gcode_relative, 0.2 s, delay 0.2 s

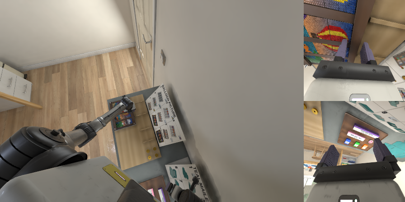R 74 -210 1077, -20 7 -98, -7 -100 -6, 94. L 334 338 865, 0 0 -100, 77 -63 -1, 38. Base. Camera 207 31 1796, 30 20 -93, 56 -83 0

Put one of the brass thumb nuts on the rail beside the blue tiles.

T2 G91 G1 X-14.3 Y-22.6 Z17.8 A0.0 B0.0 C1.0 S37.9
